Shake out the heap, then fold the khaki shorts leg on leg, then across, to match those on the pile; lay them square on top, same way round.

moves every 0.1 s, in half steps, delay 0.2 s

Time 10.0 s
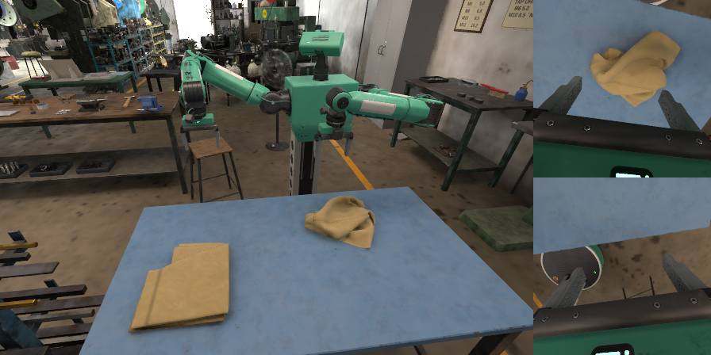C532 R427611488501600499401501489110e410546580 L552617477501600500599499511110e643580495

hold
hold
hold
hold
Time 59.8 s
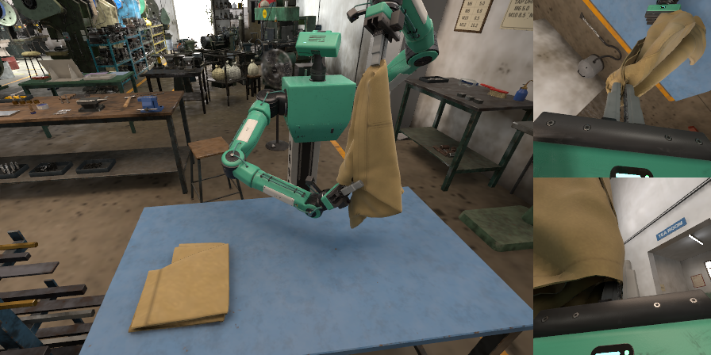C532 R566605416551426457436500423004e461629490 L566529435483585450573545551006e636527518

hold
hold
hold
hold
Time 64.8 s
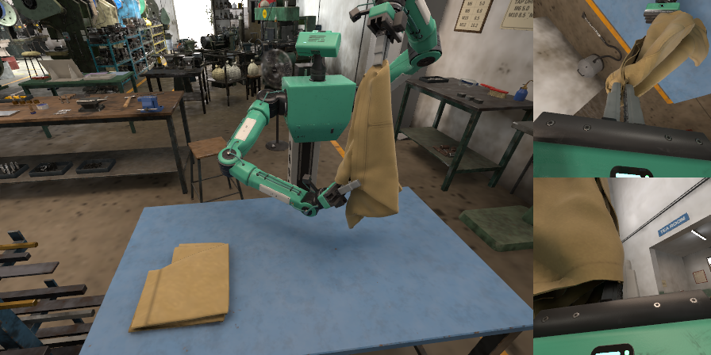C532 R563604417557430457439499421004e455626492 L569529435480584449568549554006e641528518

R456478512514488522500 L539508515498486523500
R457476512512488522500 L539512515498486523500
R459474512512486520500e445432522 L537516513498488523500e563520513
R462472513512486520500 L535516514498488523500
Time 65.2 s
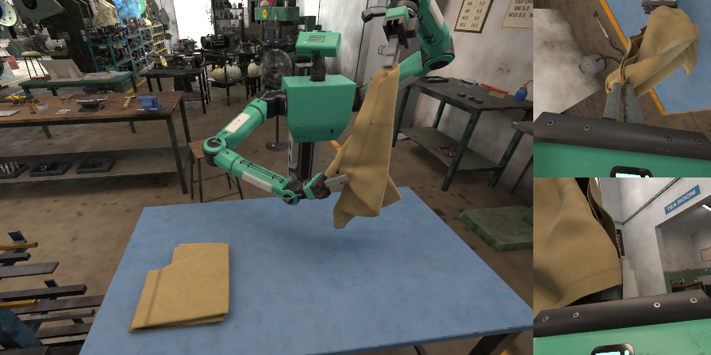C532 R553600419570445455446499416004e440615497 L577531438472579445553560560006e656532521

R464470513512486522500 L533516514498486523500
R466472514512488522500 L531518513498486523500
R468468514512488522500 L528520511498486523500
R471468518510488522500 L529522513502488524500
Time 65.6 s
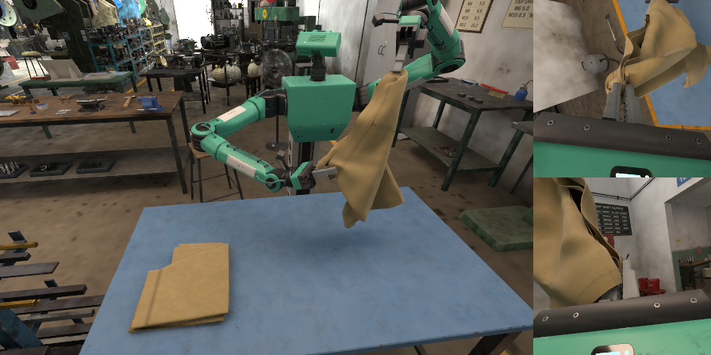C532 R545594421582460458454499411004e429601503 L584535440465573441537568563006e669536524

R471464518509488525500 L529526515504492524500
R471462518509488525500 L527532515505494526500
R473456517509490525500 L527536515505494526500
R471454518509490525500 L527542515505494526500
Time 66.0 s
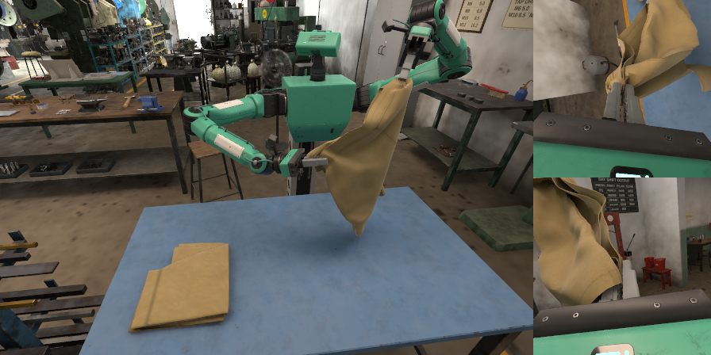C532 R539588424590477463462499408004e423585509 L589541442457568440520572567006e679543527

R473452519509488525500 L525546516505494526500
R475450517509488525500 L523548514505494526490
R477450517508488523500 L521550512505494526500
R479448518508488523500e514426522 L517550513505494526500e541544521
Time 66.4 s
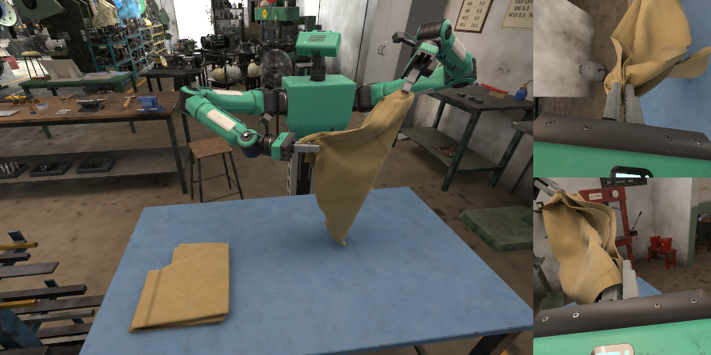C532 R533578428595496469469498405004e422566516 L594551445448561440504571570005e690554531

R481448518509490525500e516438519 L515550514505492526500
R487448517507490525500e519446513 L508546511505494526500
R491450516507488525500e524450508 L504546509505494526500
R495450515507490525500e527452505 L499542506507496525500
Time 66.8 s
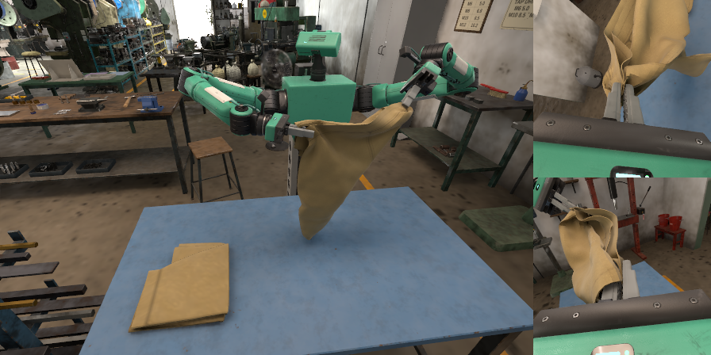C532 R529568431596514477477499403004e424552521 L597562447440553440488568572005e698563536

R499450516505492526500e529456503 L497544507511498524500
R503448518503492526500e528462499 L493542505513500524500
R506444519503492526500e529468493 L489542506513500524500
R510442519503492526500e530474488 L489542504513498524500
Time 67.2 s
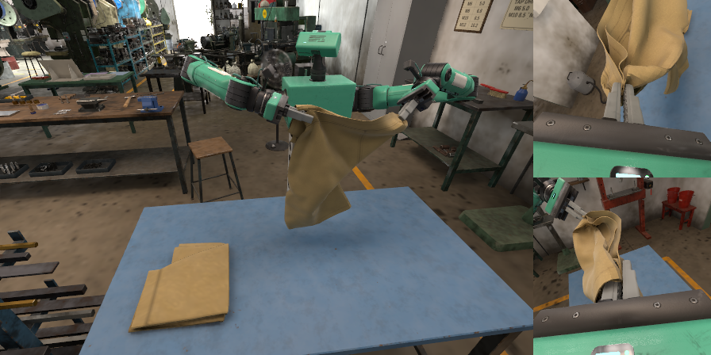C532 R528559434593533484483499401004e429543523 L596571447432546442475560576005e702570537

R512444520503492526500e534476484 L489544504510498522500
R516446521503492526500e541472482 L485542505510500522500
R518446521503492526500e550462487 L485542505513500524500
R522448518503492526500 L485540505513500524500
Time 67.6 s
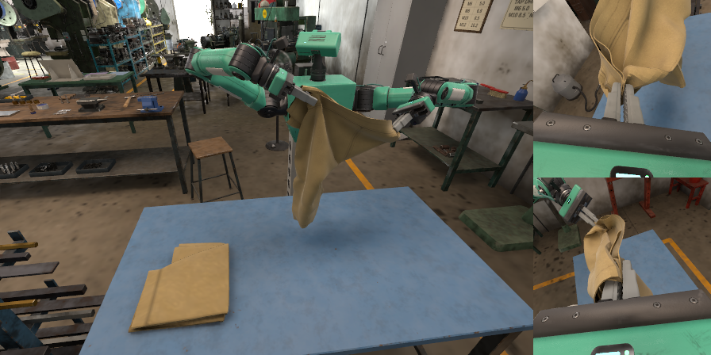C532 R531548437586550490489499401004e436537521 L593580448426538445466548581005e703577537

R524448520503492526500e562460484 L482538503513500524500
R524454518503492526500e561472478 L482534503512498522500
R521456516503492526500 L480534504513498524500
R525460516503494526500 L478532504512500522500
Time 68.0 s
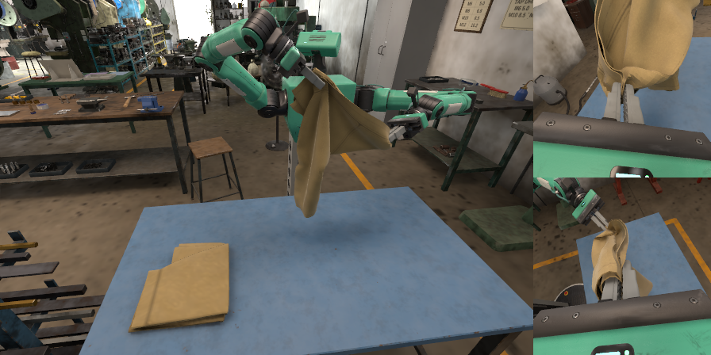C532 R535538441575566496495499400004e447529519 L589588448420530448458534584005e704584536

R532462518501494526500 L479530506512502522500
R538464519499496527500 L475526507514502522500
R542466519499496527500 L471526507514504522500
R546468518501496526500 L467526508514504522500
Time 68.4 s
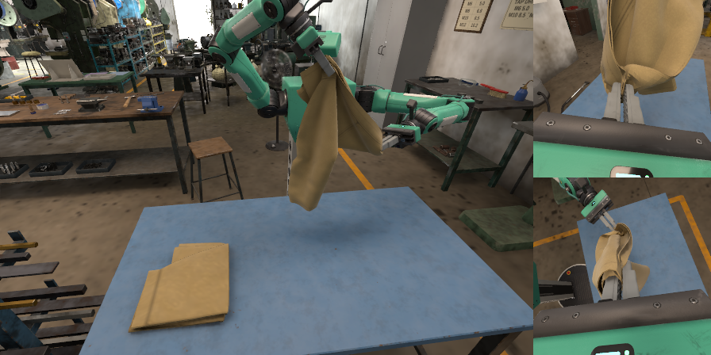C532 R542531443561580499499500400004e462521518 L584594448415520451454519587006e703592534

R548474519500496524500 L467522506514504522500
R544478516500496520500 L471516505513502516500
R531484513499498514500 L477510506510502510500
R514488510499498508500 L485504507
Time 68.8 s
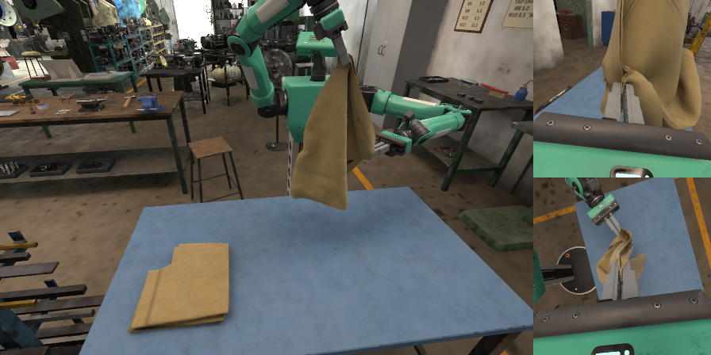C532 R552526446545589501502500400004e480516517 L578599449411512455455503589006e700601531

L493502505502500502500
L496500503500500500500
L496500503
hold
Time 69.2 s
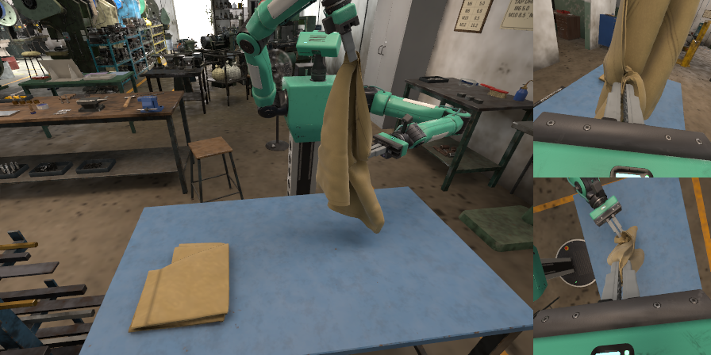C532 R554525447542591501503500400004e484515517 L577600449411510456455500589006e700602530

hold
hold
L498500502502500500520
hold
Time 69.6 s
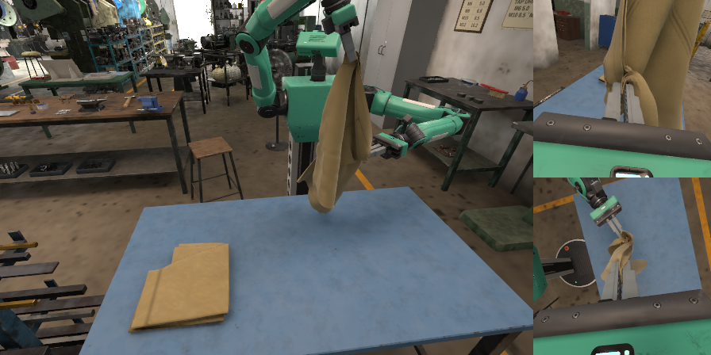C532 R554525447542591501503500400004e484515517 L577600449411510456456500590006e700603530

hold
L496496503500500498500
hold
hold
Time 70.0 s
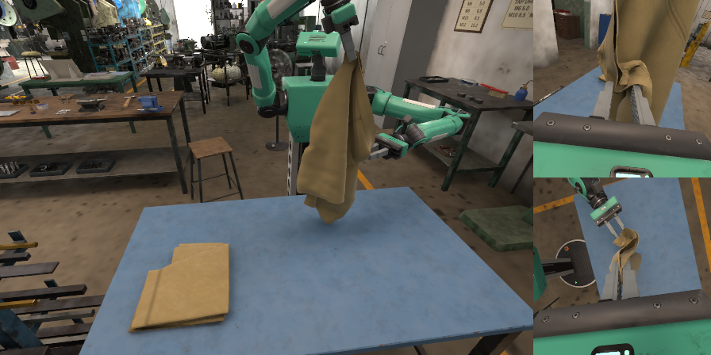C532 R554525447542591501503500400004e484515517 L577600449411510456455500590026e700602530

L503498506500500500525
L510496510
L524496518
L539500525
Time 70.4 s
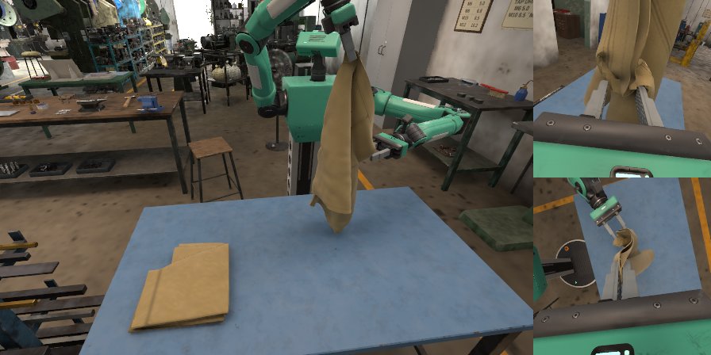C532 R554525447542591501503500400004e484515517 L578600450411511456455500590051e700602531

L550506527
L554512529
L544514526
L530512519
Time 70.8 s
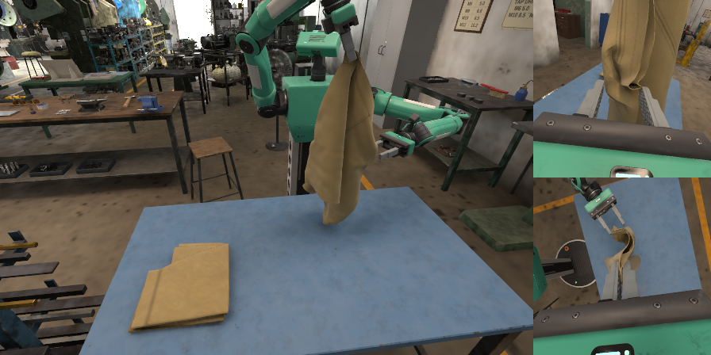C532 R554525447542591501503500400004e484515517 L588601455411511456455500589051e706607540

L516506511
hold
hold
L496496503
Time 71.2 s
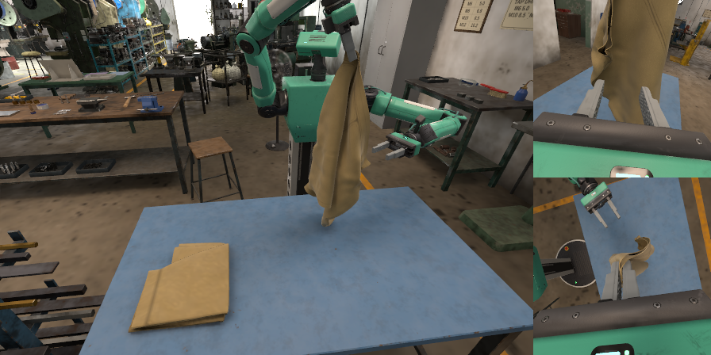C532 R554525447542591501503500400004e484515516 L592603457411511456455500589051e708610545

hold
hold
L496498503
L494498503
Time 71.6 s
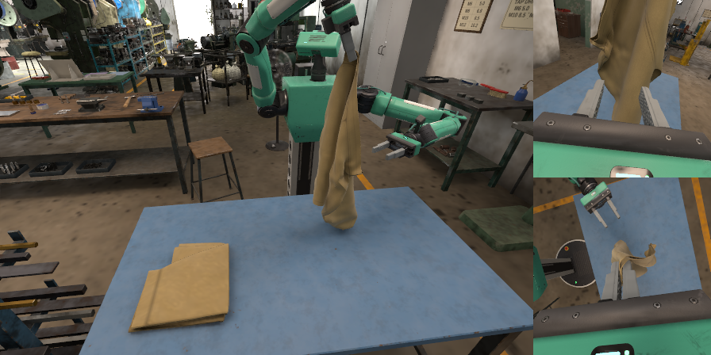C532 R554525447542591501503500400004e484515516 L592603457411511456455500590051e708610545

L492498501
hold
hold
hold
